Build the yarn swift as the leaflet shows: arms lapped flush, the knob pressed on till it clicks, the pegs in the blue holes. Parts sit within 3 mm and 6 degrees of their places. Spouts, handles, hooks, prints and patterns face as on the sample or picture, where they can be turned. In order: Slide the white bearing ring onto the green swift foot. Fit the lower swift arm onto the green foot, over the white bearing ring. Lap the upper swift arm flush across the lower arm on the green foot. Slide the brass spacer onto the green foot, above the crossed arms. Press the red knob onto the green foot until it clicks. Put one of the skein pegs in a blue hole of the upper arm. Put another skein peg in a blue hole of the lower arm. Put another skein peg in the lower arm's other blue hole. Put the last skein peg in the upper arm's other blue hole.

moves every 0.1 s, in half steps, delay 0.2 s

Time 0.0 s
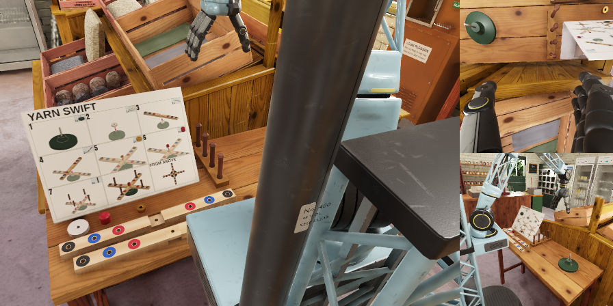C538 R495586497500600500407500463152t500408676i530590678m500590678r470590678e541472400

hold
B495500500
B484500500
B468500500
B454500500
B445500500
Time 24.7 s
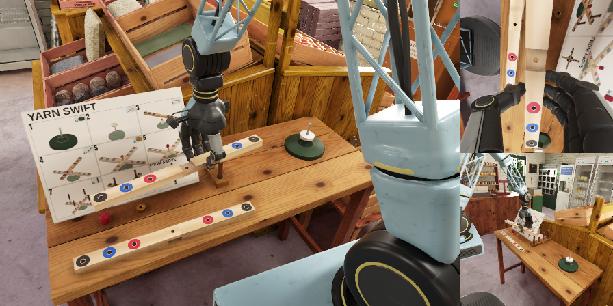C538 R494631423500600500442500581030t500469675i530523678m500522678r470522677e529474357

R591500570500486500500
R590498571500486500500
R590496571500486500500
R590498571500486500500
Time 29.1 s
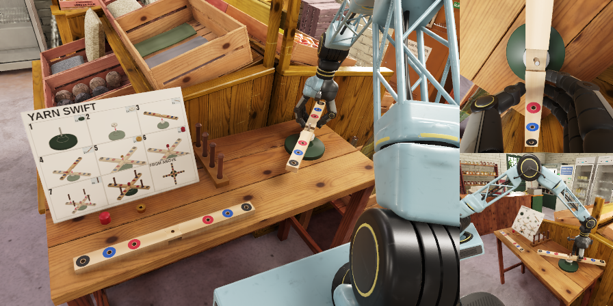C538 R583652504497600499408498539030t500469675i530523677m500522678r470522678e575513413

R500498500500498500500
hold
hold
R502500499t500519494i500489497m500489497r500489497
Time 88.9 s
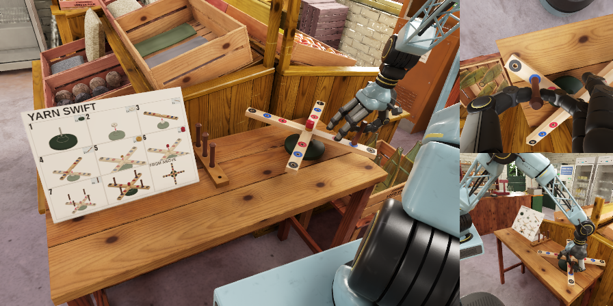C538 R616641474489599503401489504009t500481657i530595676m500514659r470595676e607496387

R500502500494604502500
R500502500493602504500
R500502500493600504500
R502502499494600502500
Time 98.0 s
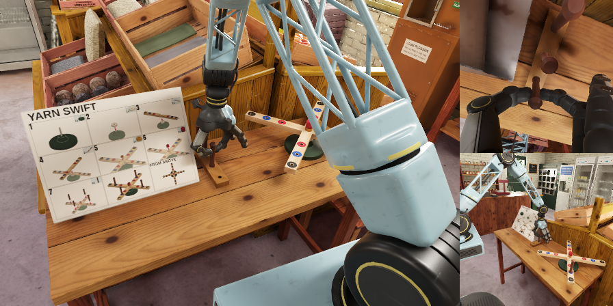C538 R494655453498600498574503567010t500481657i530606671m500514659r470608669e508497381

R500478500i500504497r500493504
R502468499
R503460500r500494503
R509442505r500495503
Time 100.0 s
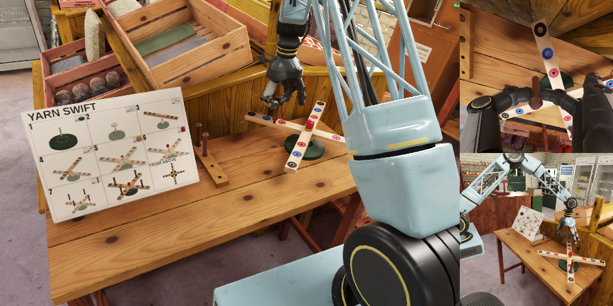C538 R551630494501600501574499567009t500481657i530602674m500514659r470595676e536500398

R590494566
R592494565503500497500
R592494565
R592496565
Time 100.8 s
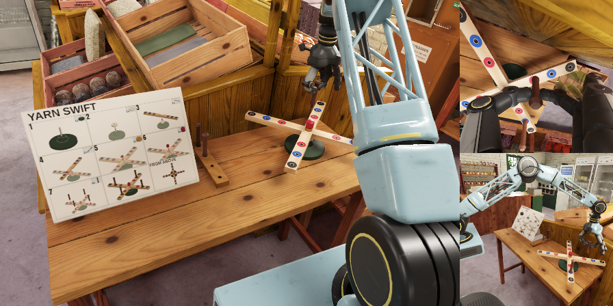C538 R589628521504600502574496567009t500481657i530602674m500514659r470595676e557519417

R517518512
R503510503
hold
hold
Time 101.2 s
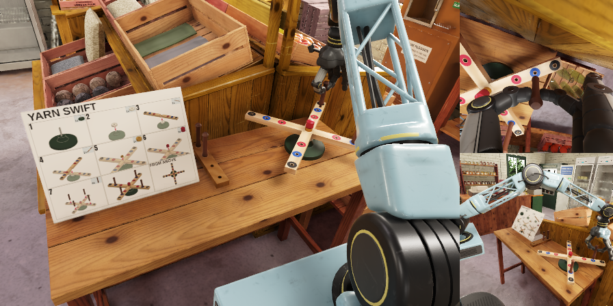C538 R596632526504600503574496567009t500481657i530602674m500514659r470595676e560524420

hold
R498504504498500501500
R495512507495500504500
R495516507
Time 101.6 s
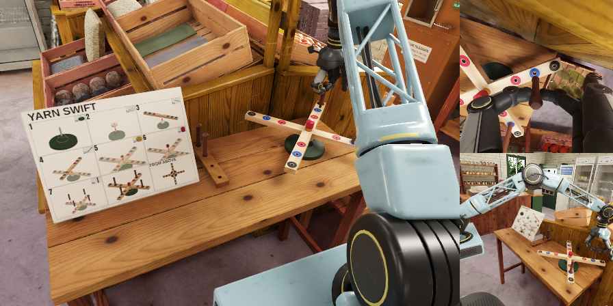C538 R595632526503600503574496567009t500481657i530602674m500514659r470595676e560525420

R498514504
R500508500498500501500
R501510502
R503510503497500503500
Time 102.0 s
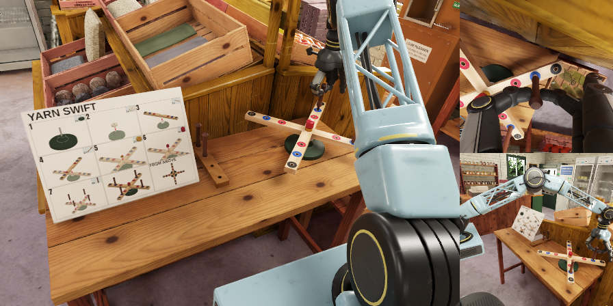C538 R595635527502600501574498567009t500481657i530602674m500514659r470595676e561528422

R501506502497500503500
R501502502
hold
hold
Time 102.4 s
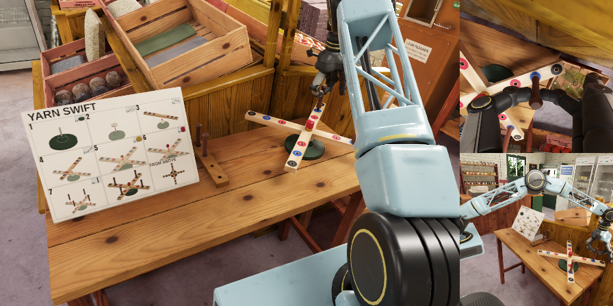C538 R595637528501600499574501567009t500481657i530602674m500514659r470595676e563531423

hold
R501506504494500502500
R502512506493506504500
R504514505493528501500
R500506500496552498500
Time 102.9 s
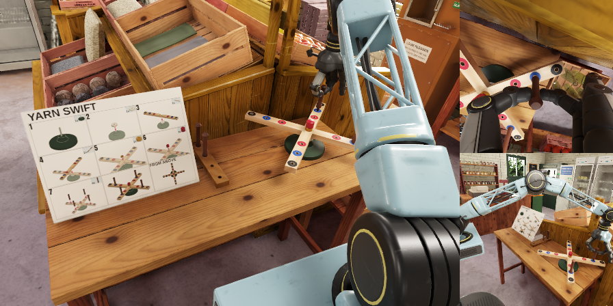C538 R595637528500600496574503567009t500481657i530602674m500514659r470595676e564535425

R499500498497572497500
R500502500496584495500
R500502500498590494500
R499502498498590494500
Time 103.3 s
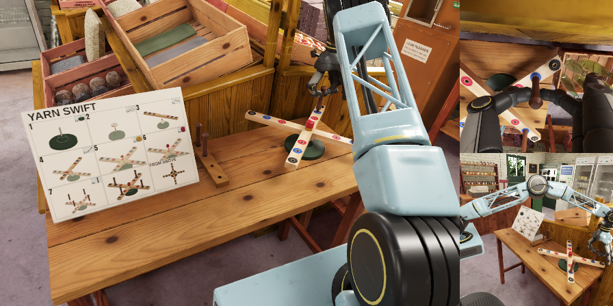C538 R595638528499600494595503532009t500481657i530602674m500514659r470595676e563538427

R500500497498590494500e478518508
R500502500495590494500
R498502501495590494500
R500502500498582494500
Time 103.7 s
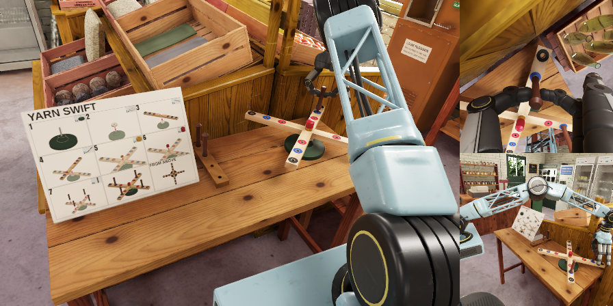C538 R595638528499600492592498460009t500481657i530602674m500514659r470595676e558542428

R500500500499568496500
R497500500499522498500
R500502500501470502500
R503502500504434505500
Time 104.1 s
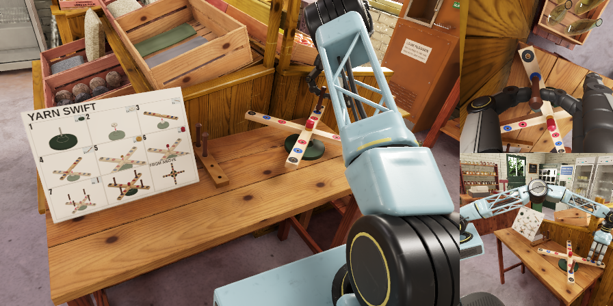C538 R595639528498600492565495424009t500481656i530602674m500514659r470595676e557544429

R502500499502418506500
R500502500502412506500
R500502500502412506500
R500502500504412505500
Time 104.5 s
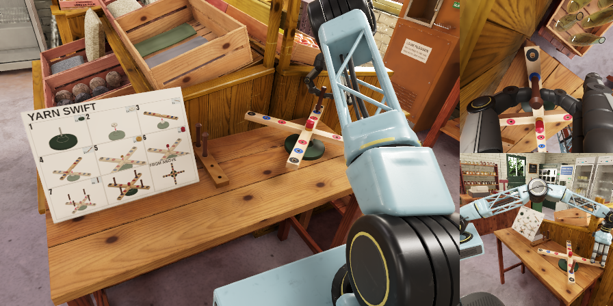C538 R595639528499600492593498463009t500481656i530602674m500514659r470595676e559541428

R500502500504412505500
R500500500504410507500
R500502500502410506500
R503502500502418506500e513492497
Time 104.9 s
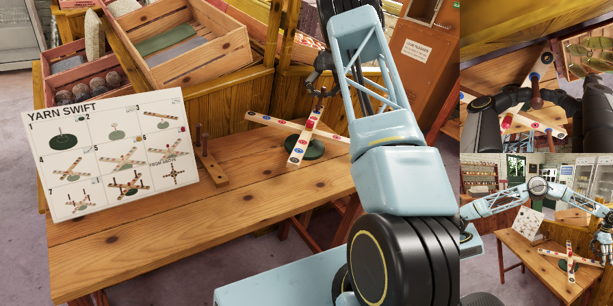C538 R595639529499600494597502526009t500481656i530602674m500514659r470595676e563538427

R497500500501440504500
R499502498500492500500
R502502499500544497500
R500502500498576494500
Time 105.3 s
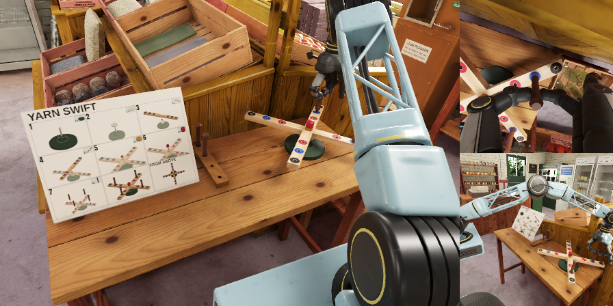C538 R595639529499600494572505569009t500481656i530602674m500514659r470595676e565537426

R500502500496588495500
R500502500496590495500
R500502497498592494500
R499502498496592493500
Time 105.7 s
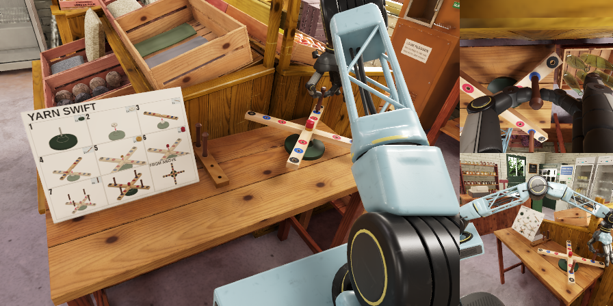C538 R595639529499600493598503522009t500481656i530602674m500514659r470595676e562539427

R497502500496590493500
R498504501498588494500
R500502500498584494500t500509496i500506496m500482489
R500502500496576495500
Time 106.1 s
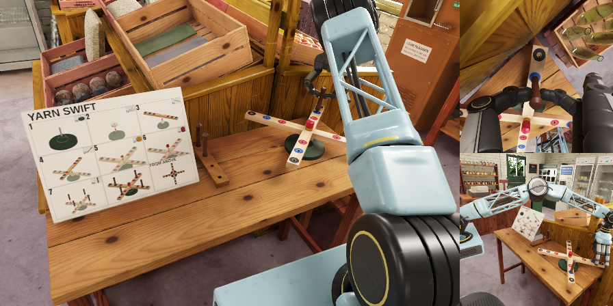C538 R595640528499600492591498458009t500481656i530602674m500514659r470595676e558542428

hold
R500502500501486502500
R500502500503440503500e500494497
R500502500504420505500
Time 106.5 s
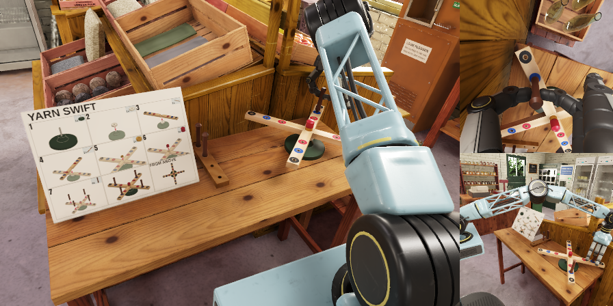C538 R595640528498600491566495425009t500481656i530603673m500514659r470595676e558543429

R500502500502414506500
R502502499502412506500
R500502500502412506500
R500502500502412506500
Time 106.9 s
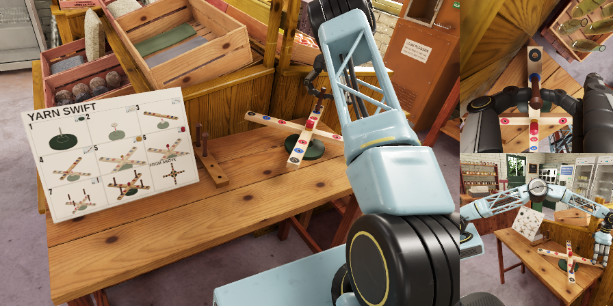C538 R595640528499600492598500481009t500481656i530603673m500514659r470595676e559541428

R500502500504410507500
R500502500504410507500
R500502500504416505500
R500502500503426503500
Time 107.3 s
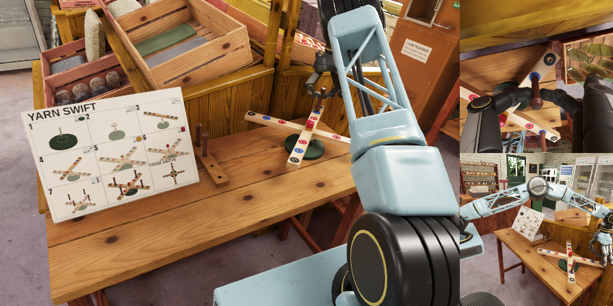C538 R595640528499600494593504537009t500481656i530603673m500514659r470595676e564538427

R500500500503452503500
hold
hold
hold
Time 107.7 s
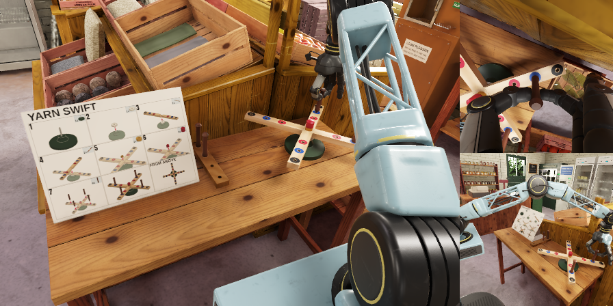C538 R595640529499600495568505573009t500481656i530603673m500514659r470595676e566536426

R499500498499524498500
R500500500497552497500
R500502500496574495500e475518507
R500502500498584494500
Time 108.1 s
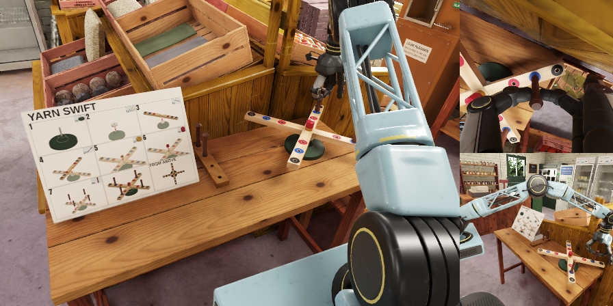C538 R595640528499600495576505565009t500481656i530603673m500514659r470595676e565537426

R499502498496590493500
R500502497496590493500
R500504500496590495500
R498502501498590494500
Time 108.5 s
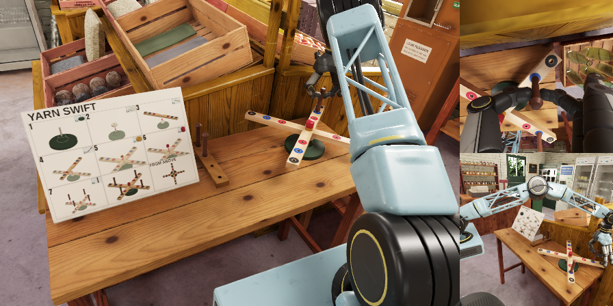C538 R595640528499600493600501509009t500481656i530603673m500514659r470595676e560540428

R500502500498588494500
R499502498498578494500
R499502498497558497500
R500502500500510500500
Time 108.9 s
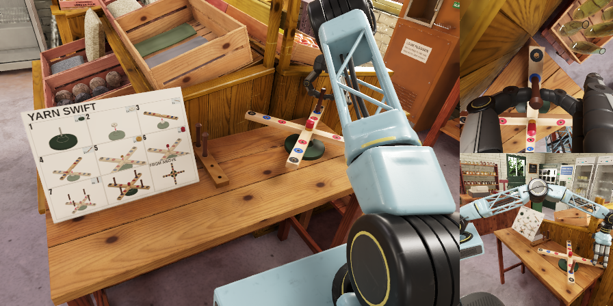C538 R595641528499600492585497448009t500481656i530603673m500514659r470595676e557543428

R501502502501464502500
R500502500501432504500
R500502500502416506500
R500502500504410507500
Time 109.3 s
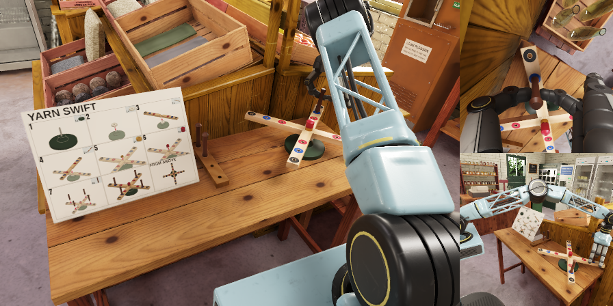C538 R595641528499600492586497449009t500481656i530603673m500514659r470595676e558543428

R502502499504410507500
R500502500504410505500
R498502501504412505500e509488495
R498502501502422506500
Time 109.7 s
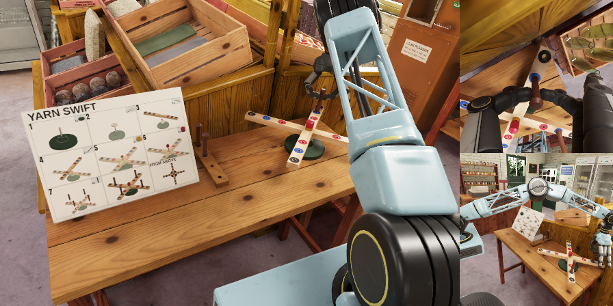C538 R595641528499600493599502511009t500481656i530603673m500514659r470595676e562539427

R502502499501436504500
R502502499501478502500
R499502498499526498500
R498502501497562497500
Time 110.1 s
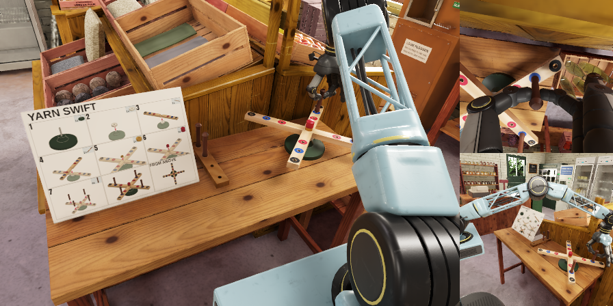C538 R596641528499600494581504558009t500481656i530603673m500514659r470595676e564538427

R500502500498580494500
R499502498498588494500
R499502498496590493500
R500502500496590493500
